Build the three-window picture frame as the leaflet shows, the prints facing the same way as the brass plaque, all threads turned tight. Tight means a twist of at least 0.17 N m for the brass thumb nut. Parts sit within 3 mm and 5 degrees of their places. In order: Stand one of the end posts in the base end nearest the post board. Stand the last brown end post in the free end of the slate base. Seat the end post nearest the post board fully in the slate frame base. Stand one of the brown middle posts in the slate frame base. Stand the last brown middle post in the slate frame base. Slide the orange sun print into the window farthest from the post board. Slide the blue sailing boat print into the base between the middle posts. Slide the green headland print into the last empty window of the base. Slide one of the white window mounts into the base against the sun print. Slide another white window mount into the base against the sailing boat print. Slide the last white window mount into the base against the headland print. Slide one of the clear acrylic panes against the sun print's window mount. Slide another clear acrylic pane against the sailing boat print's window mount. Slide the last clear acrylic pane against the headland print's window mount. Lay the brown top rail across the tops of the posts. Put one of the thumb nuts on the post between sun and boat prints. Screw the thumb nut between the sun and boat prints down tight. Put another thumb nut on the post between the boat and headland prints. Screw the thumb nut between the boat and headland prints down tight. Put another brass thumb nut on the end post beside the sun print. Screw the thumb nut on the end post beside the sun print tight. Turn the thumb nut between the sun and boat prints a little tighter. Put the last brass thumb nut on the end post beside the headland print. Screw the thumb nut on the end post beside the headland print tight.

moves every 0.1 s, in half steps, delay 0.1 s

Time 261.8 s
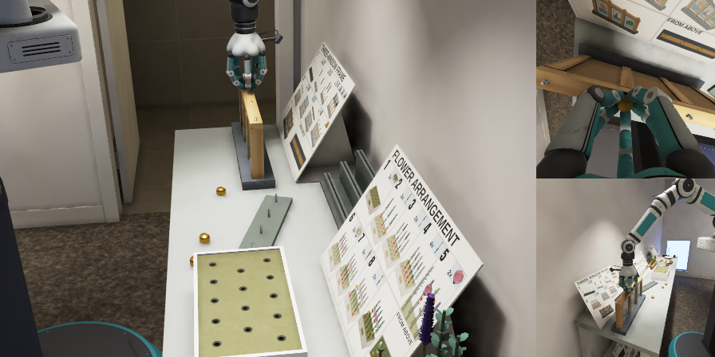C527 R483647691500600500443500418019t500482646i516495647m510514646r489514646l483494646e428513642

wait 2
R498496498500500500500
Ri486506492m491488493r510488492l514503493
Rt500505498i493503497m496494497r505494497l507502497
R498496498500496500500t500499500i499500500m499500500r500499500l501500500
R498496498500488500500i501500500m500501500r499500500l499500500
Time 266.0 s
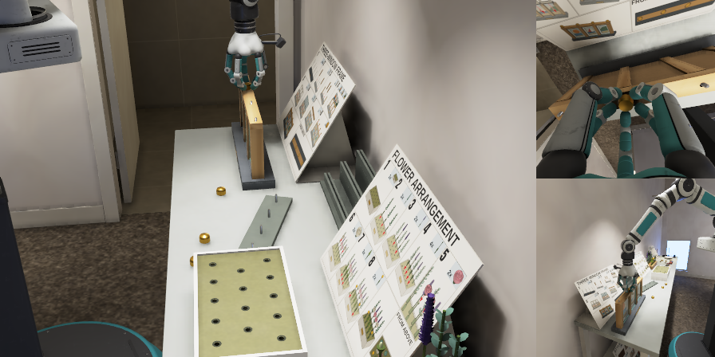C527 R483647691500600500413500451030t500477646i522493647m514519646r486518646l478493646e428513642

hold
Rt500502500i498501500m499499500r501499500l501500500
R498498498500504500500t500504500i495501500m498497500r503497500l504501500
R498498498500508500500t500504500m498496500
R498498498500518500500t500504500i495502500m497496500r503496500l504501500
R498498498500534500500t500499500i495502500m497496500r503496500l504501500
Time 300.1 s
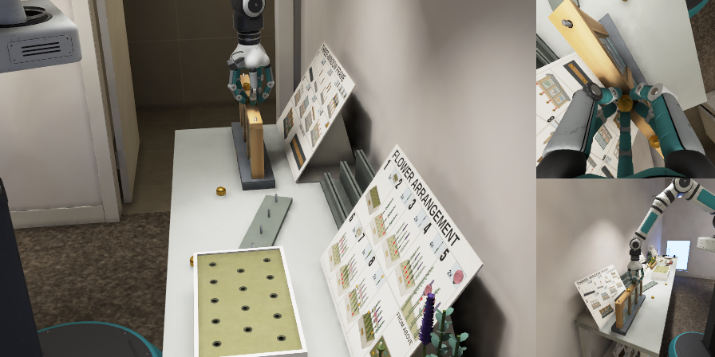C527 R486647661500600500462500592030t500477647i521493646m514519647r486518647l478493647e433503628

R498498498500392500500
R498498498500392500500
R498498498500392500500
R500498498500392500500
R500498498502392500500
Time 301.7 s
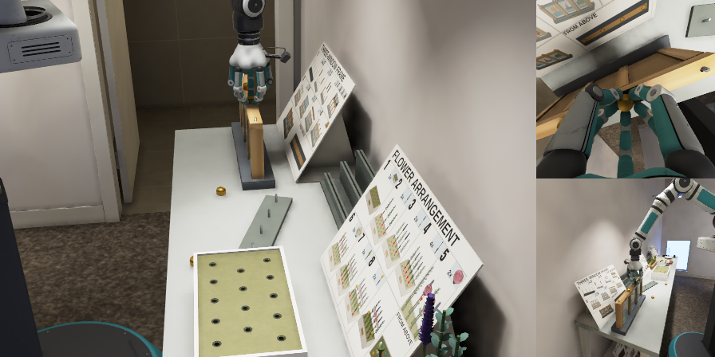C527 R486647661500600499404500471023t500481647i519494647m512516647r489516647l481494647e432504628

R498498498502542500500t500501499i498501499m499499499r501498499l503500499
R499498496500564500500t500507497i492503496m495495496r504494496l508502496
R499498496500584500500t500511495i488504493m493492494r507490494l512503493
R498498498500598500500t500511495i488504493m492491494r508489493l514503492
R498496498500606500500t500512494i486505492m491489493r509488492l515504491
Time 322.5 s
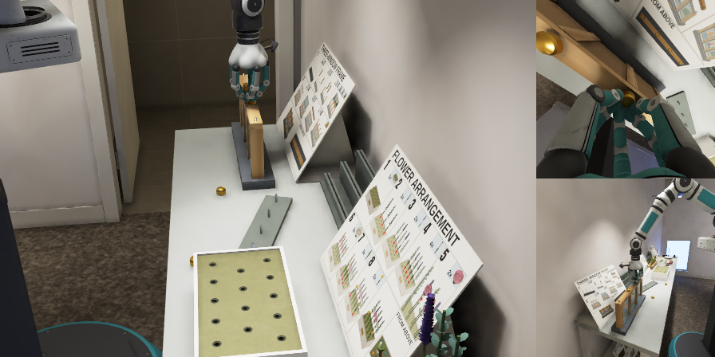C527 R485646661499600499490499401014t500481647i509513639m493511640r486499641l490488644e432503628

Rt500498499i505496502m506502502r500504501l498501500
R503502496500498498500i505495502m507503502r500505501l498502500
Rt500497499i508494502m509506502r499507501l495501500
Rt500494500i515491504m519509505r495513503l488501502
R500500498i513484505m520512505r498519504l485503502
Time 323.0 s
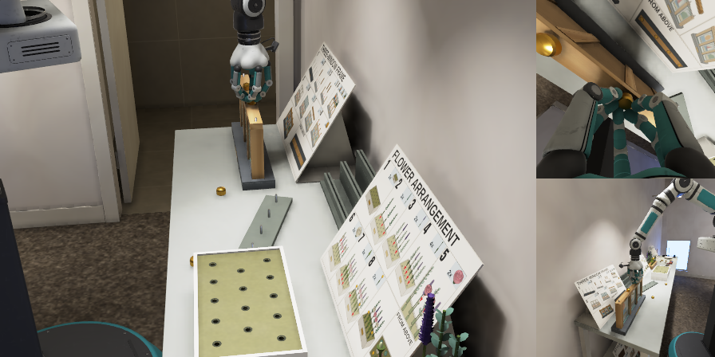C527 R486647660500600500490500400022t500477646i517508641m499516641r483504642l486487644e433504628

Rt500498500i507488504m517507505r500519504l487504502
R498492498i502492502m507501502r502510502l496503501
R498480498i500496501m501498501r502502501
R495466491500494500500
R490456478500484500500r501499500
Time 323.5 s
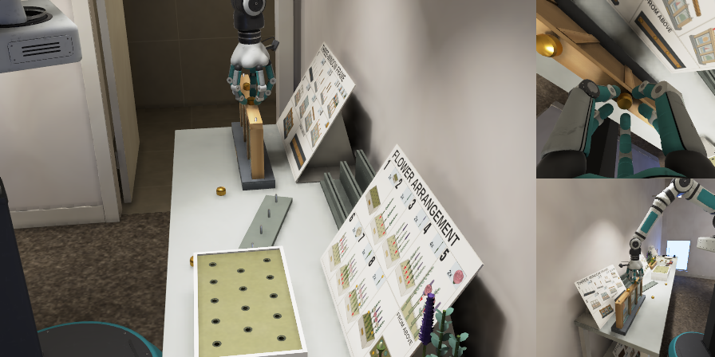C527 R487644660500600500491500400039t500473646i526493646m516523646r484522646l474491646e431501627

R479464456500462500500
R469488434500434500500
R462510416500418500500
R459520410500414500500
R459526410500416500500
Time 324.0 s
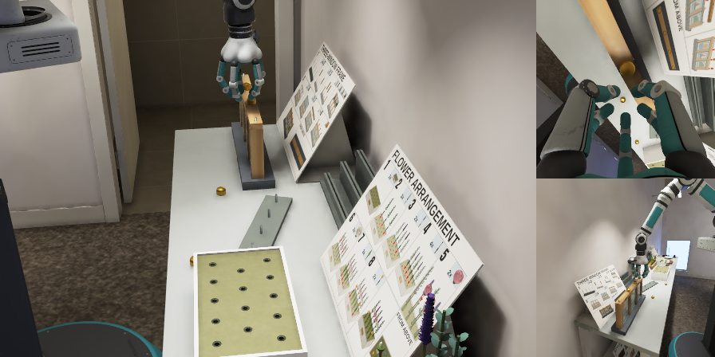C527 R479641645500600500542500409038t500473646i526492646m516522646r484522646l474492646e429493618

R457532409500418500500
R460542416500418500500
R464558425500416500500
R472572438498412500500
R478580454498410500500
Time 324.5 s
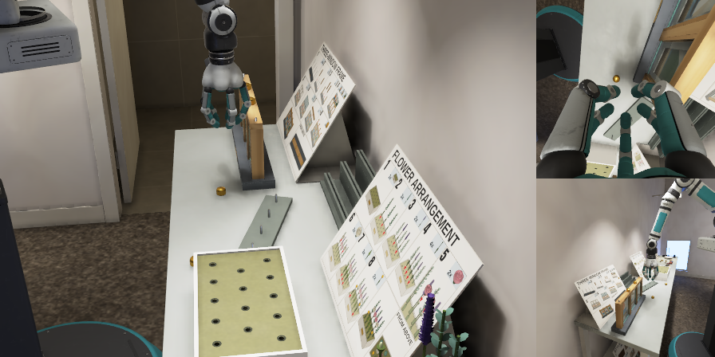C527 R469653624500600501593500464038t500473646i526492646m516522646r484522646l474492646e435497611

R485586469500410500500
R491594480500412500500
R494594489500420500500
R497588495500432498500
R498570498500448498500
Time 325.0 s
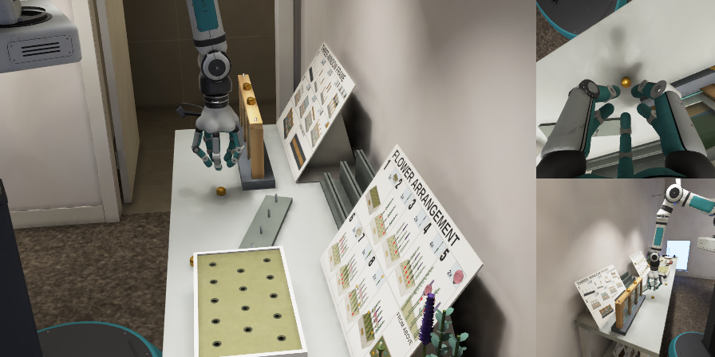C527 R467677617499600500592500540038t500473646i526492646m516522646r484522646l474492646e447517611

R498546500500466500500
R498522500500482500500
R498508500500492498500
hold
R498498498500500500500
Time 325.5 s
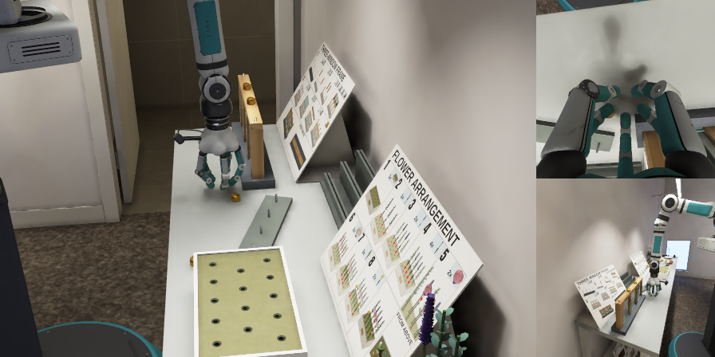C527 R467687618500600500580500560038t500473646i526492646m516522646r484522646l474492646e449524612

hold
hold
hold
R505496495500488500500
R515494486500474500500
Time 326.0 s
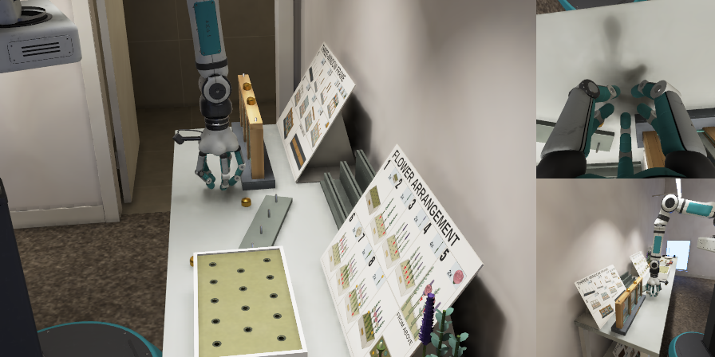C527 R467687617500600500579500561038t500473646i526492646m516522646r484522646l474492646e449524612

R527492474500450500500
R537488464500428500500
R544488459500414498500
R544488459500408500500
R539492462500410500500
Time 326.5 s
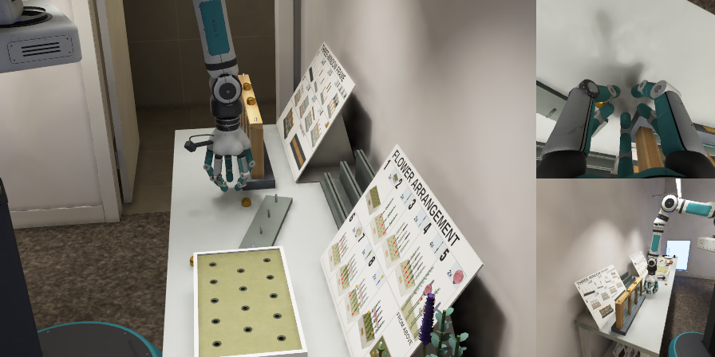C527 R476684609500600500532500595038t500473646i526492646m516522646r484522646l474492646e451523604

R532498469500418500500
R524508478500442500500
R517514483500468498500
R508510491
R501502496
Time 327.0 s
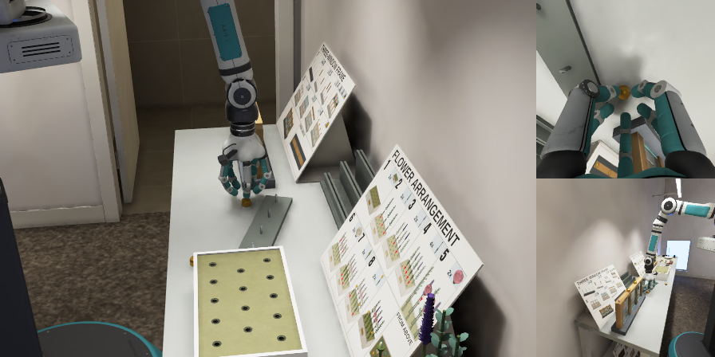C527 R483686603500600501479499598038t500473646i526492646m516522646r484522646l474492646e453526599

hold
hold
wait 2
R498498502
hold
hold
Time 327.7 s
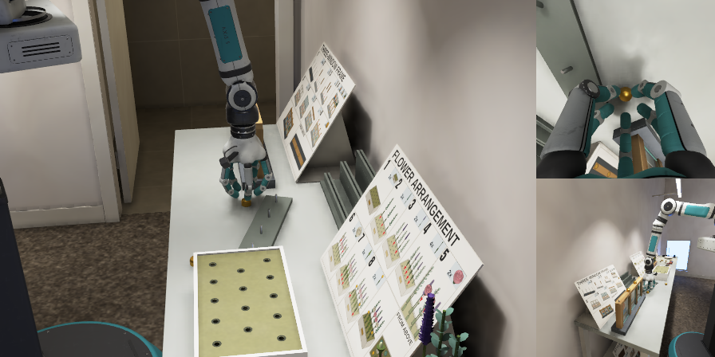C527 R483686603500600500479500598038t500473646i526492646m516522646r484522646l474492646e452526599

hold
R500508500500498500500
R500516498
R498524498
R498526498498500500500
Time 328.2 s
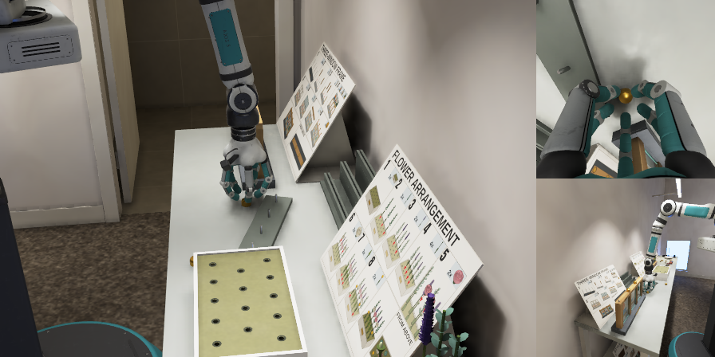C527 R483689603500600500478500598038t500473646i526492646m516522646r484522646l474492646e453529599

R498524500
R498518500500500500500
R498510500
hold
Rl499500501
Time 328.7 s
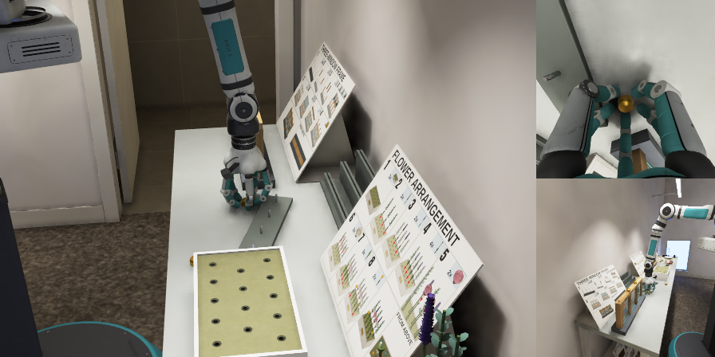C527 R483693603500600500478500598038t500473646i526492646m516522646r484522646l475492646e454533600

hold
Rt500501500i499500500m499499500r501499500l500500501
R498500498500498500500t500505500i496501500m498496500r503496500l504501500
hold
R498500500500498500500t500505500i496501500m497496500r503496500l505501500
R498500500500496500500t500505500i496501500m497496500r503496500l504501500
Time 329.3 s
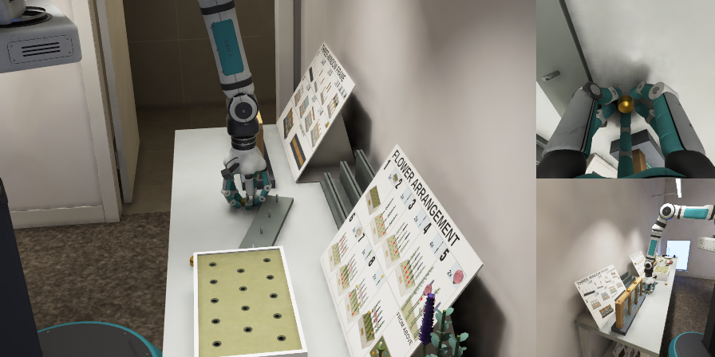C527 R483693603500600500477500597028t500478646i522493646m514518646r487518646l478493646e454533599

Rt500505500i496501500r503496500l504502500
R498500498500498500500t500505500i496501500m497496500r503496500l505502500
Rt500499500i496502500m497496500r500499500l505502500
Rt500499500i495502500m500500499l505501500
Rt500504498i497501498m497496498r503496498l504501498
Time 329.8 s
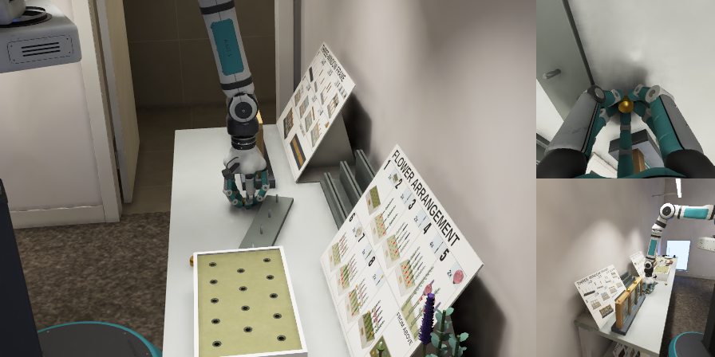C527 R483693603500600500475500597023t500481647i518494647m512516647r488516647l483495648e454533599

Rt500509496i491503494m494491494r507491494l509503494
R498500500t500512494i486504491m490487492r510486491l515505491
R498488500t500512494i485505491m490487491l515505491
R498472500500498500500i486505492
R500444500500488500500
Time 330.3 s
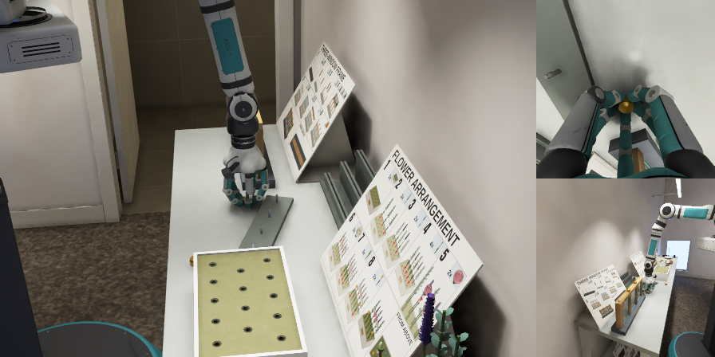C527 R483691603500600500475500597019t500483646i517495646m511515646r489515646l484495646e454531599

R500422500500478500500l514505492
R500404500500470500500
R498396502500466500500
R499394508500464500500
R499396518500462502500
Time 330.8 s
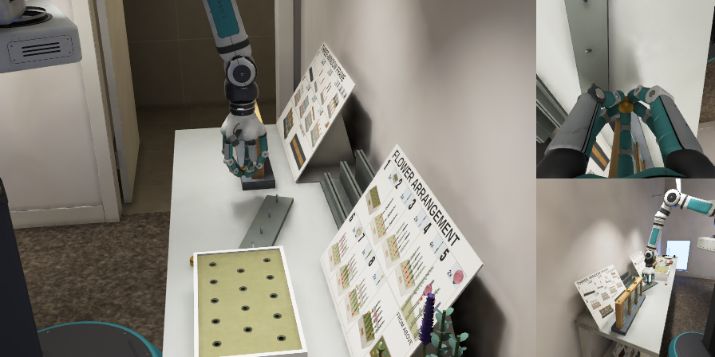C527 R483666604501600500450500586019t500483646i517495646m511515646r489515646l484495646e446509599

R499402532500458502500
R498408548500456500500
R497420566500454500500
R497434579502452500500
R495452590502452502500i487504493m491486491r510487491l513505492
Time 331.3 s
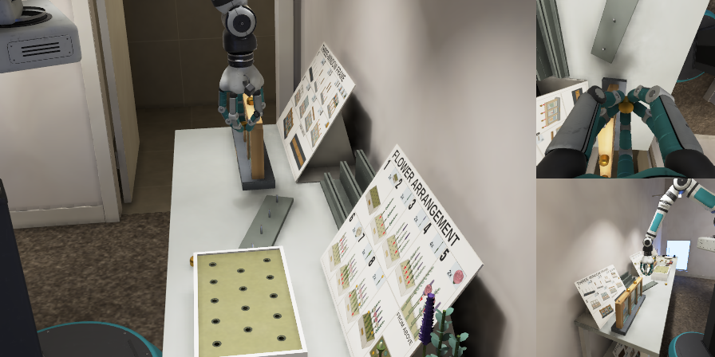C527 R483644619500600500419500558019t500483646i517495646m511515646r489515646l484495646e433493606

R496466597500456502500
R495480601500460500500
R495488603502462500500
R494494605502464500500
R496496605502466500500
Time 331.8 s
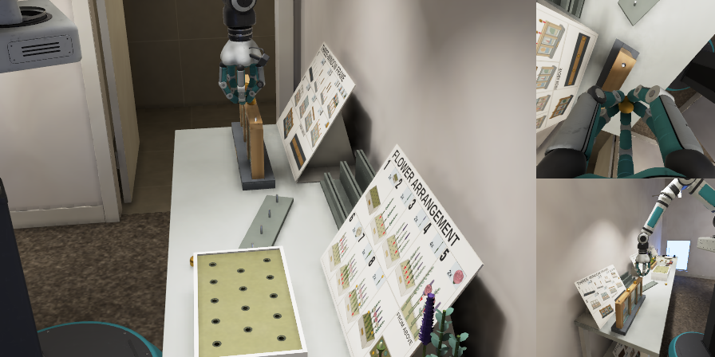C527 R482639646500600500403500524019t500483646i517495646m511515646r490515646l484495646e429493620

R495496603502466500500
R495496601502466500500
R495494603500466500500
R495494603500466500500
R495496603502464500500
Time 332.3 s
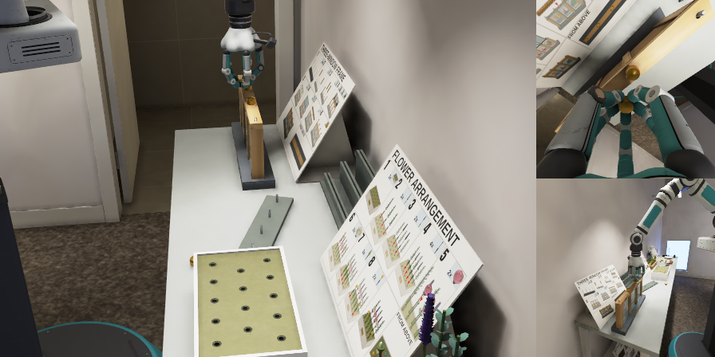C527 R480638675499600499400499492019t500483646i517495646m511515646r490515646l484495646e426500633

R497496601502464500500
R497496601502462498500
R495498603502458498500
R495500603502452500500
R495504601502448500500m490486490l512504493
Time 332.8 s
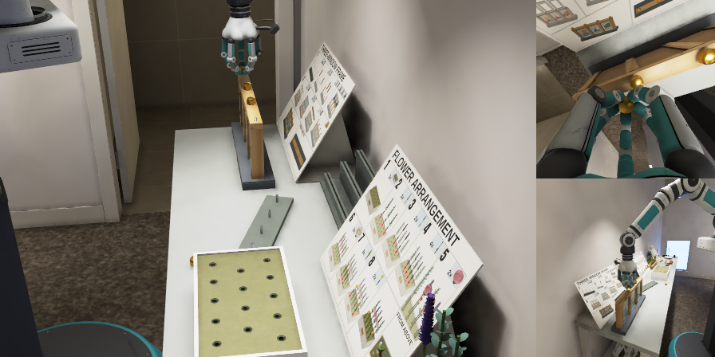C527 R479638703500600499411499455019t500483646i517495646m511515646r490515646l484495646e423511646

R496510593502464500500
R497516579502482500500
R497518550502492500500
R498518526502496498500
R499510506502498498500
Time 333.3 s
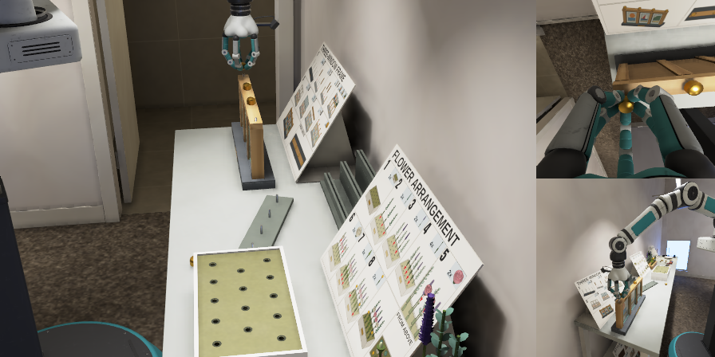C527 R478643721499600500421499439019t500483646i517494646m511514646r490515646l484495646e423526654

R498502498
hold
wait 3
R499496496
hold
hold
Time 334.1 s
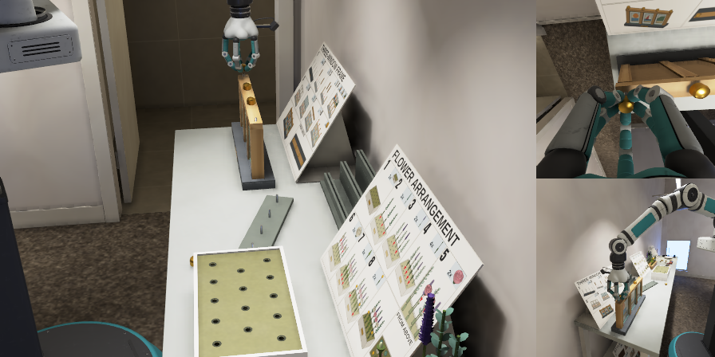C527 R478643721500600500421500438019t500483646i517494646m511514646r490515646l484495646e423526654

Rt500512494i488504494m489487491l512505494
hold
hold
R501498496
R503500496
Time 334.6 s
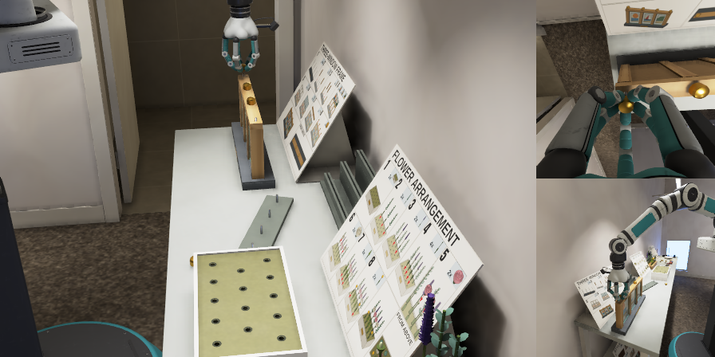C527 R478643721500600500421500438019t500483647i517495646m510515646r489515646l484495647e423526654

R502504498
R502506498
R500506498498500498500
R500506498
R498506498
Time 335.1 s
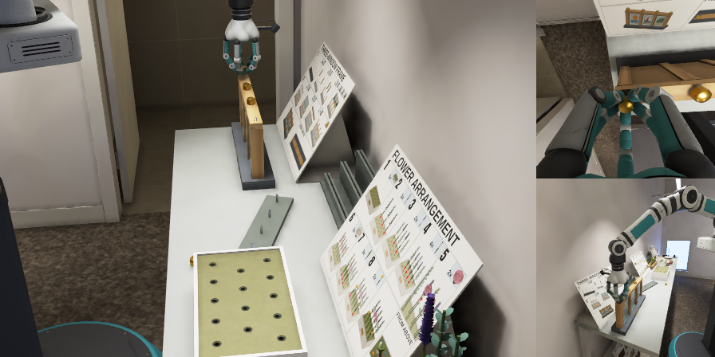C527 R479645721501600499421500438019t500483647i517495646m510515646r489515646l484495647e423528655

R499506496
hold
R498500498t500513493m490486490r509486491l512505493
hold
hold
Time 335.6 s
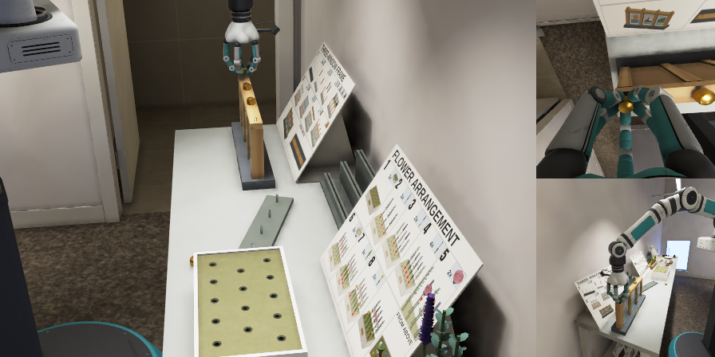C527 R479647721501600499421500438019t500483647i517495646m510515646r489514646l484495647e423529655

hold
R499496496502528500500
R499496496502560500500
R499498496500584500500
R499498496500598500500
R499498496500606500500
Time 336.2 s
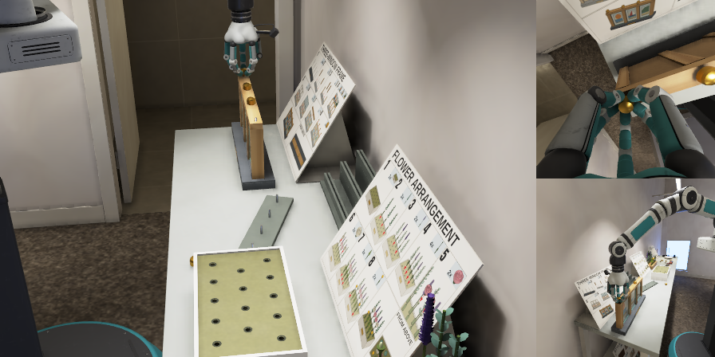C527 R479647721500600500402500481019t500483647i517495646m510515646r489514646l484495647e423529655

R499496496500608500500
R499496496500608500500
R499496496500608500500
R499496496500608500500
R499496496500608500500i489503494r510487491
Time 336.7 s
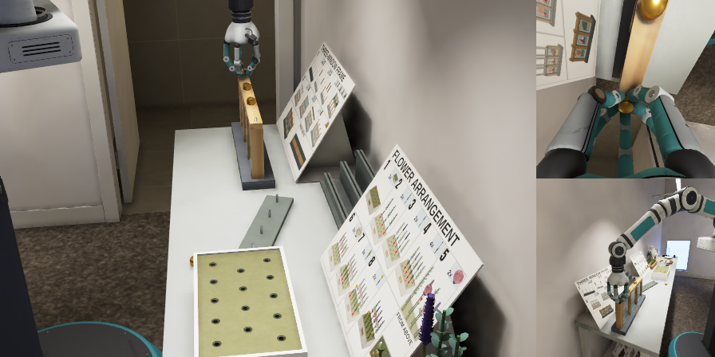C527 R479647721500600499430501572019t500483646i517494646m511515646r489514646l484495647e423529655

R499496496502608500500
R499496496502608500500
R499496496500610500500
R499496496500610500500
R499496496500608500500
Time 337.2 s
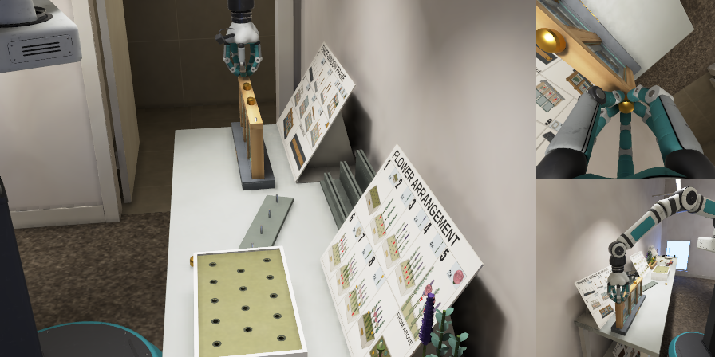C527 R479647721500600499523501597019t500484646i517494646m511515646r489515646l484495646e423529655

R499496496502608500500
R499496496502608500500
R498496498500608500500
R498496498500608500500t500513492i489504494l511503493
R498496498500608500500
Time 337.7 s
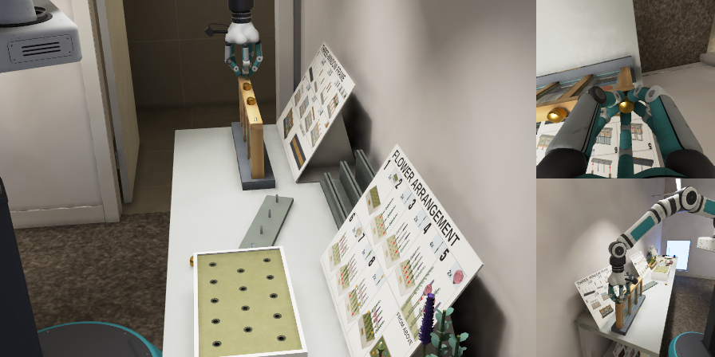C527 R479647721500600500597500524019t500484646i518494646m511515646r490515646l484495646e423529655

R498496498500608500500
R498496498500608498500
R498494498500608498500
R499494496500608500500
R499496496500608500500
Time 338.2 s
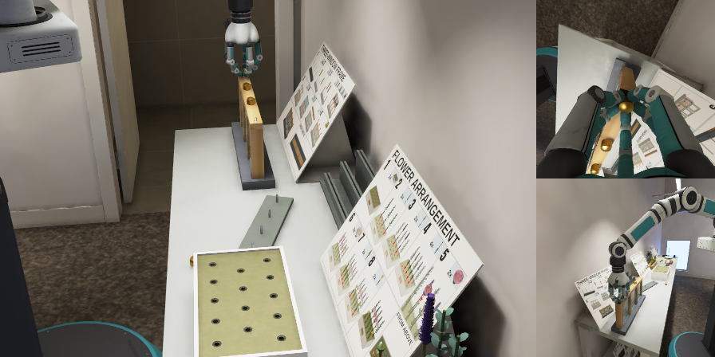C527 R479647721500600500579500439019t500484646i518494646m511515646r490515646l484495646e423529655

R499494496500608500500i489505495l511503495
R498494498500608500500
R498496498500610500500
R499494496500604498500
R499494496500594498500
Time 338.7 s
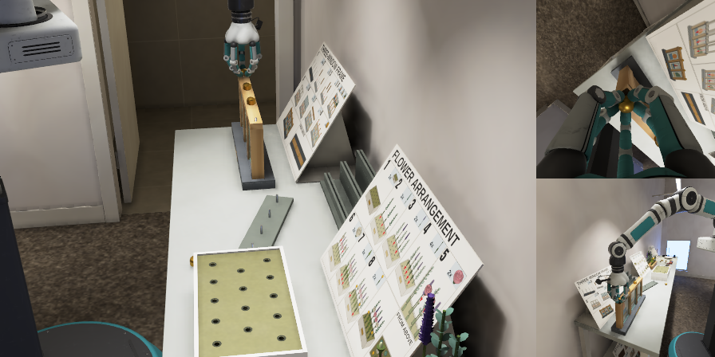C527 R479647721500600500491500400019t500483646i518495647m511514646r490514646l484495646e423529655

R499496496500568500500
R499496496500532500500
hold
hold
R499496496500496500500t500510495i492503496m492490494r507491495l508503496
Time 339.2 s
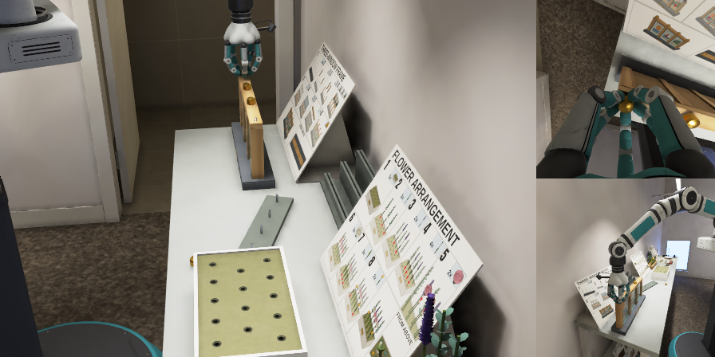C527 R479647721500600500453500412019t500483646i518495647m511514646r489514646l484495646e423529655

R499496496500492500500t500503499i498501499m498497499r502497499l502501499
R499496496500482500500t500499500i501500500m501500500r500500499l499500500
R499496496500470500500m501500500r500500499
R499496496500448500500t500500499m501500499r500501499
R498498498500428500500t500500499i501500499m501501499l499500499
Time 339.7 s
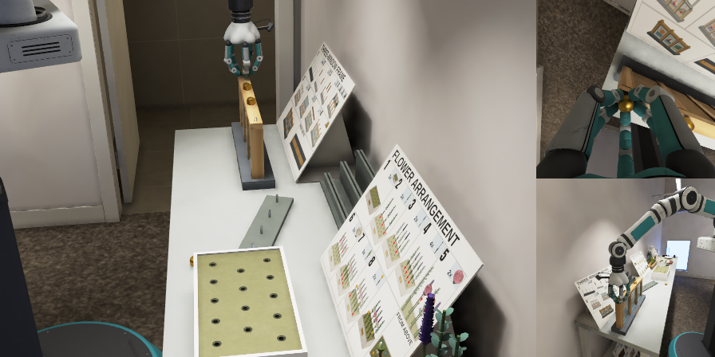C527 R479647721500600500469500405023t500481647i519495647m512516647r488515646l482494647e423529655

R498498498500410500500t500497499i503499499m502503499r498503500l497500499
R499498496500398500500i503499500
R499496496500394500500m501502500l497499500
R498496498500392500500t500499501m500500501
R498498498500392500500t500499501i500499500m500500501
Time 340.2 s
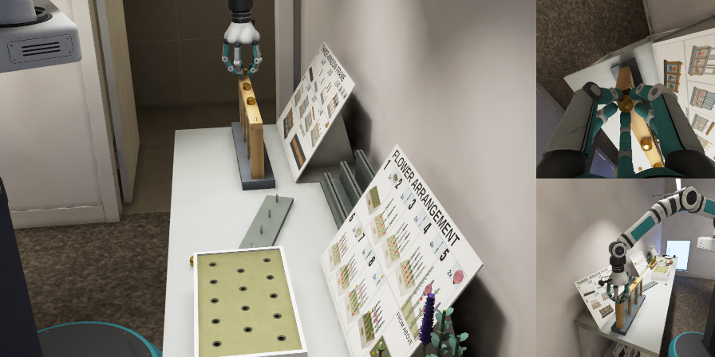C527 R479647721500600500562500422029t500478646i522494647m514518646r486518646l479493646e423529655

R500498498500392500500
R501498496500392500500
R499496496500392500500
R499496496500392500500
R498498498500392500500
